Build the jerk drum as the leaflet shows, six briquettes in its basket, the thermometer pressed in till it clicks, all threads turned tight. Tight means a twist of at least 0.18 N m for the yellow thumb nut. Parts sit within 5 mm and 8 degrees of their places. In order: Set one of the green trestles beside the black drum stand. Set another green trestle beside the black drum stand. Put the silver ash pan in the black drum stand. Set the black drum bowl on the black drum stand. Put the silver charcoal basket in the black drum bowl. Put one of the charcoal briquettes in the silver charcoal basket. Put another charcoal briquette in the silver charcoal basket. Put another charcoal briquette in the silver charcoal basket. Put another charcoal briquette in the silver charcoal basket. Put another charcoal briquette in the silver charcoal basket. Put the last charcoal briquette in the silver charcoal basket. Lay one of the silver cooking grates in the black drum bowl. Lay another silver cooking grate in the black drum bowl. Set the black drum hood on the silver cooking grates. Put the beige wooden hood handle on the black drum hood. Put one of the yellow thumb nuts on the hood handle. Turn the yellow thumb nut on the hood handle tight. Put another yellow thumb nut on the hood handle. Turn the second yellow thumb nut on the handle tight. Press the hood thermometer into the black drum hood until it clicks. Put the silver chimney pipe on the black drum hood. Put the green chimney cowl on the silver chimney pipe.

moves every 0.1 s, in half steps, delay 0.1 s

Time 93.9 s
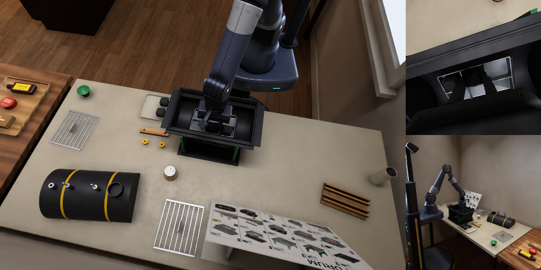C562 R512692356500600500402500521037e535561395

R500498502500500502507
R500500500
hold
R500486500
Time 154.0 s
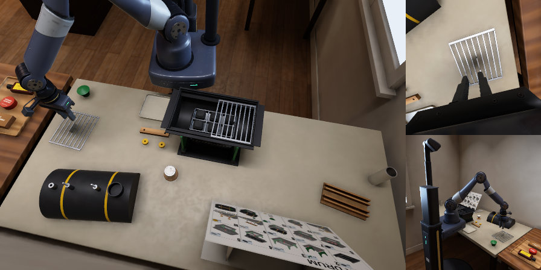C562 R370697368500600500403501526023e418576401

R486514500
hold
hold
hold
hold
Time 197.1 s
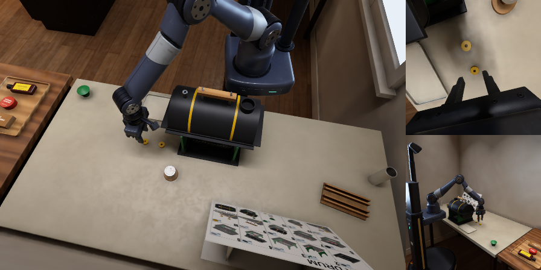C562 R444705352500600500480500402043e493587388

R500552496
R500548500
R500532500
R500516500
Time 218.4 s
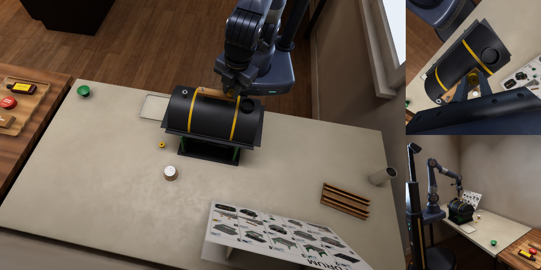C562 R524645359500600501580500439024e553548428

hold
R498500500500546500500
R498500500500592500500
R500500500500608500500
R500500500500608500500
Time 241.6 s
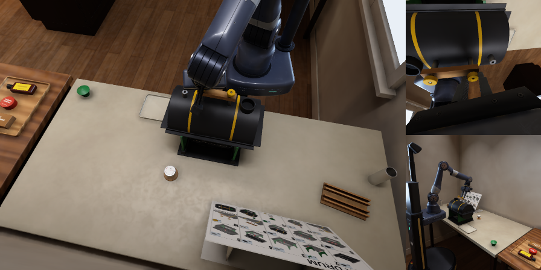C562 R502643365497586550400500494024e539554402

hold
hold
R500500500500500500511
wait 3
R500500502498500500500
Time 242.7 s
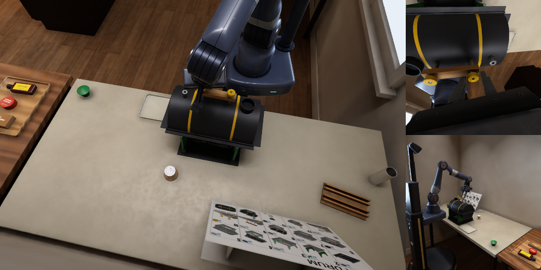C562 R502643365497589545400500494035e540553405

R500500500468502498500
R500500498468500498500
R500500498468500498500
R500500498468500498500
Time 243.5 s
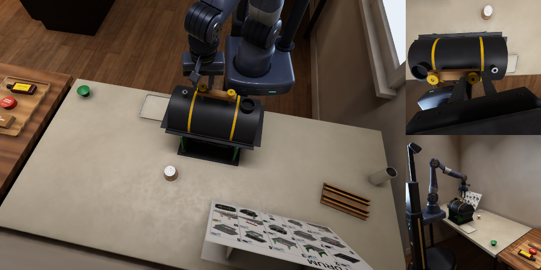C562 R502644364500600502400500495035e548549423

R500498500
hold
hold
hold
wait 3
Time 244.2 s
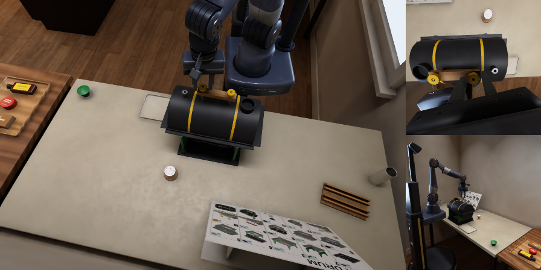C562 R502644364500600500400500494035e549549424

hold
R500502500
R500504502500500500477
hold
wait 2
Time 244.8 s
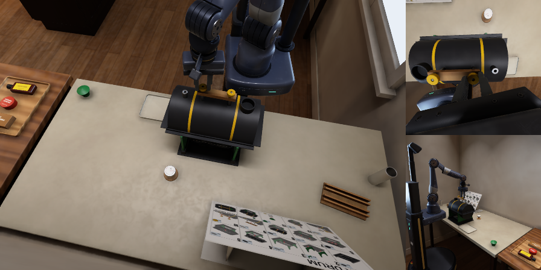C562 R502644364500600500400500494025e549549424

hold
hold
R500500500500544500500
R500500500500590500500
R500500500500604500500
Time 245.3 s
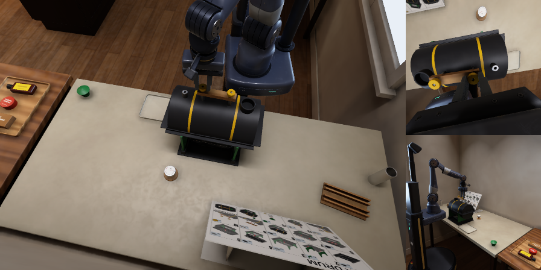C562 R502644364500600500402500518024e549549424

R500502500500606500500
R500502500500606500500
R500502500500606500500
R500502500500604500500
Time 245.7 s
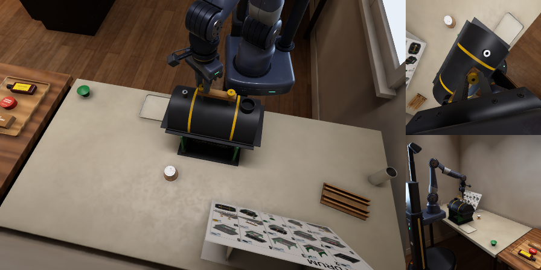C562 R502644364500600500444500583024e549549424

R500502500500606500500
R500502500500606500500
R500502500500608500500
R500502500500606500500
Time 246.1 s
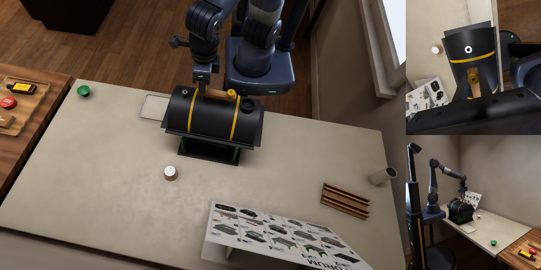C562 R502644364500600500521500598024e549549424

R500502500500604500500
R500502502500606500500
R500502502500608500500
R500502502500606500500
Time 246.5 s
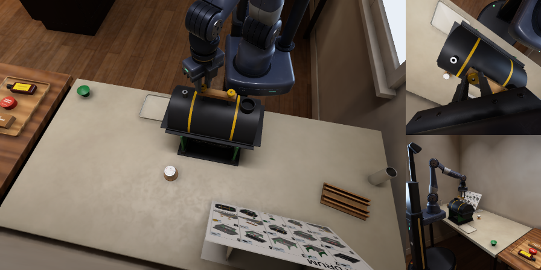C562 R502644364500600500585500552024e549549424

R500502502500606500500
R500502502500606500500
R500502502500598500510
R500502502500562500500
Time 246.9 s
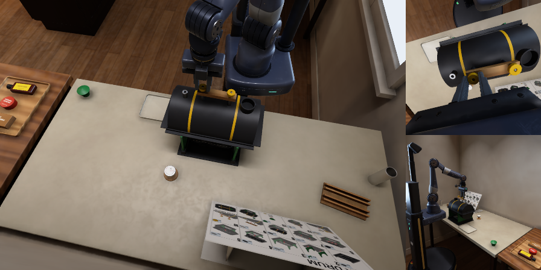C562 R502644364500600500597500476025e549549424

hold
hold
R500498500500492500500
R500498500500454500500
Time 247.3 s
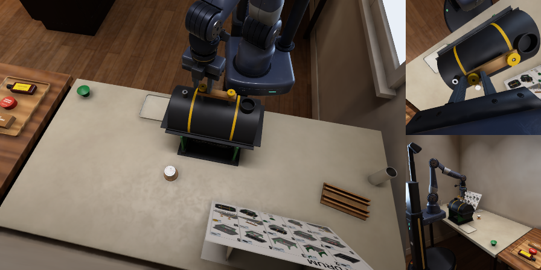C562 R502645364500600500591500459034e549549424

R500498500500414500500
R500498500500396500500
R500500500500392500500
R500500500500390500500
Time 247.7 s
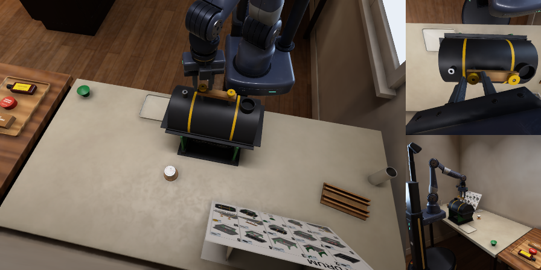C562 R502644364500600500597500522034e549549424

R500500500500392500500
R500500500500392500500
R500500500500392500500
R498500502500390500500
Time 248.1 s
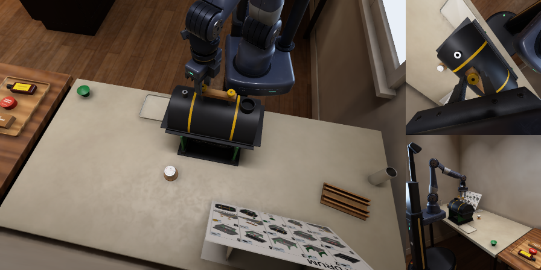C562 R502644364500600500549500587034e549549424

R498500502500392500500
R500500500500392500500
R500498500500390500500
R500498500500392500500
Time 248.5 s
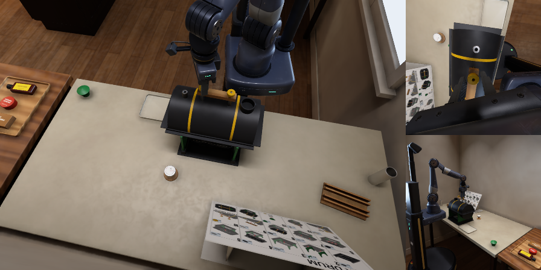C562 R502644364500600500469500595034e549549424

R500500500502392500500
R500500500502392500500
R500500500500392500500
R500500500500390500500
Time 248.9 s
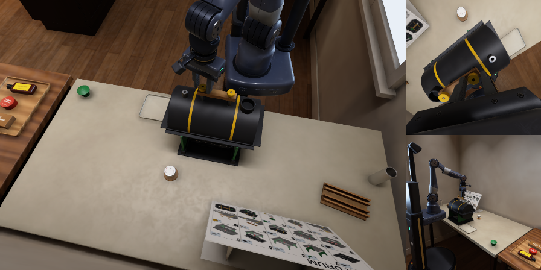C562 R502644364500600500409500542034e549549423

R500500500500392500500
R500500500500392498500
R500500502500392500500
R498500502500392500500
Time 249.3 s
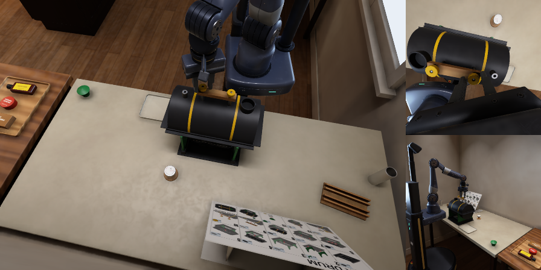C562 R502644364500600500408500461034e549549423

R500498500500392500500
R500500500500392500500
R500500500500390500500
R500500500500392500500
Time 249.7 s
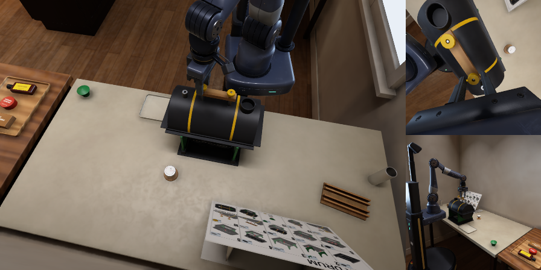C562 R502644364500600500465500406034e549549424

R500498500500390500500
R500498500500390500500
R500500500500400500500
R500500500500436500500
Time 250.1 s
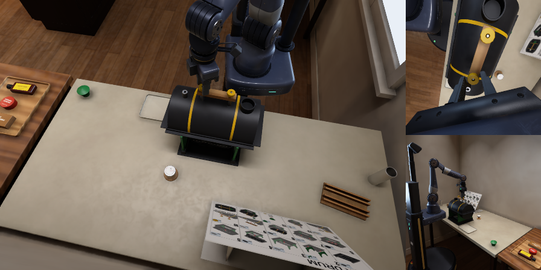C562 R502644364500600500546500411034e549549424

hold
hold
R498500502500500498478
hold
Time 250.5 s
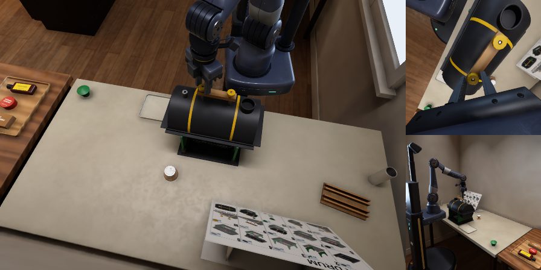C562 R502644364500600500561500421034e549549423

R500500500
hold
hold
hold
R500500500500546500500
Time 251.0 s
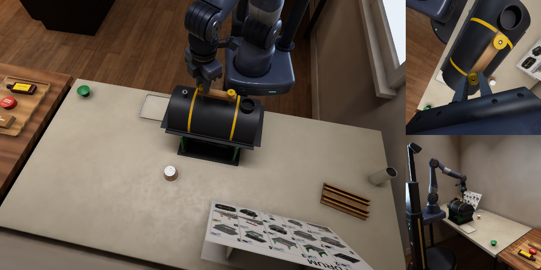C562 R502644364501600500561500421024e549549423

R500500500500592502500
R500500500500610502500
R500500500500610500500
R500500500500608500500
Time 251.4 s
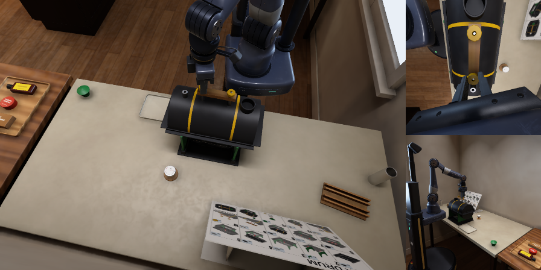C562 R502644364500600500501500400024e549549424

R500500500500610500500
R500500500500608500500
R500500500500608500500
R500500500500610500500
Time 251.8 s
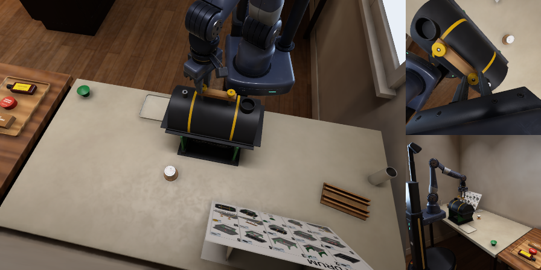C562 R502644364500600500427500432024e549549424

R500500500500610500500
R500500500500608500500
R500500500500610500500
R500500502500608500500
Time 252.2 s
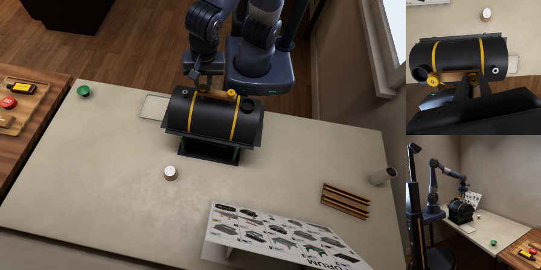C562 R502644364500600500400500508024e549549424

R500500502500610500500
R500500500500608500500
R500500500500610500500
R500500500500608500500
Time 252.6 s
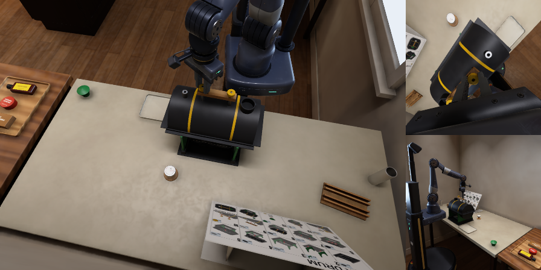C562 R502644364500600500438500579024e549549424

R500500500500610500500
R500500500500610500500
R500500500500608500500
R500500500500608500500
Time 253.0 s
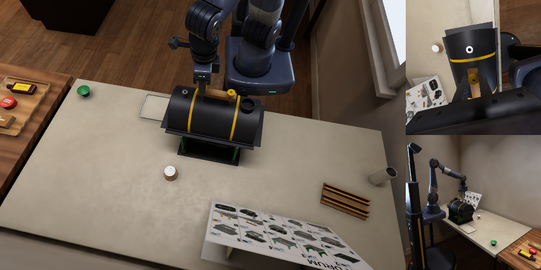C562 R502644364500600500516500599024e549549424

R500500500500610500500
R500500500500610500500
R500500500500610500500
R500500500500610500500
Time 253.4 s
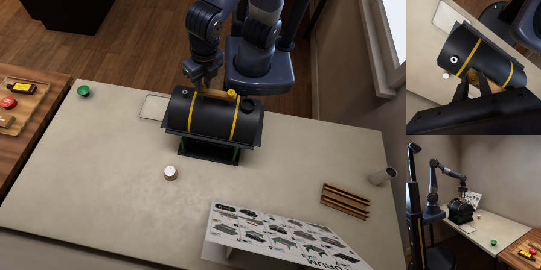C562 R502644364500600500584500555024e549549424

R500500500500610498500
R500500500500610500500
R500500500500602500510
R500500500500564500500
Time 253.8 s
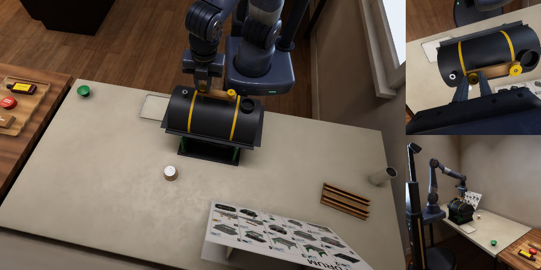C562 R502645364500600500597500476024e549549423

hold
R500500500500504500500
R500500500500492500500
R500500500500454500500
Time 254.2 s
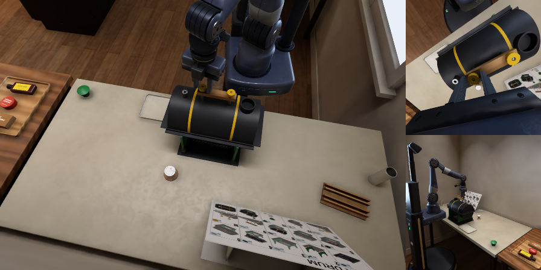C562 R502645364500600500591500458034e549549423

R500498500500414500500
R500498502500394500500
R500500502500392500500
R500500500500390498500
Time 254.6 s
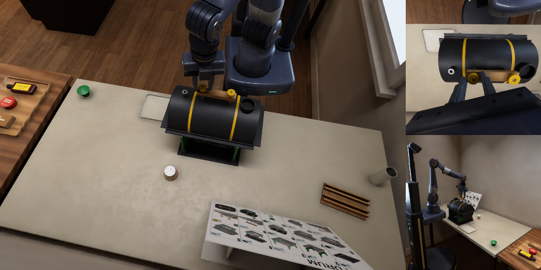C562 R502644364500600500598500521034e549549424

R500500500500392498500
R500500500500390500500
R500500500500392500500
R500500500500392500500
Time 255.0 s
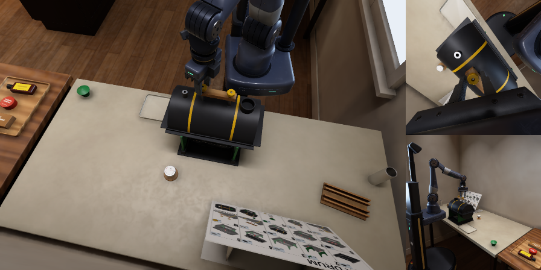C562 R502645364500600500550500587034e549549423

R498500500500392500500
R500498500500392500500
R500500500500392500500
R500500502500392500500
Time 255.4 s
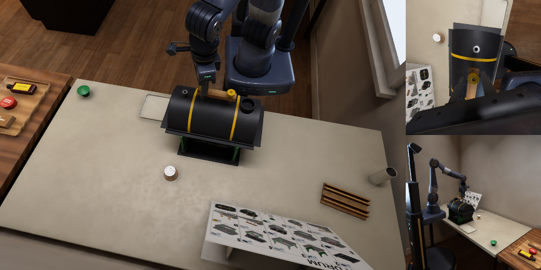C562 R502644364500600500471500596034e549549423

R500500502500390498500
R500500500500390498500
R498500500500392500500
R500498500500392500500
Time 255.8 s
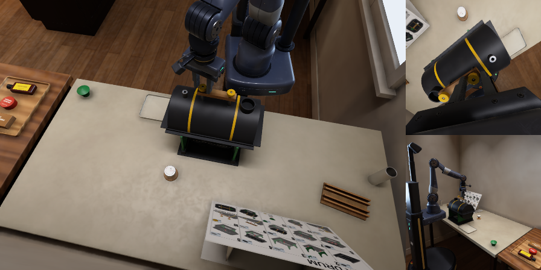C562 R502645364500600500410500543034e549549423

R500498500500390500500
R500500500500390500500
R500500500500390500500
R500500500500392500500
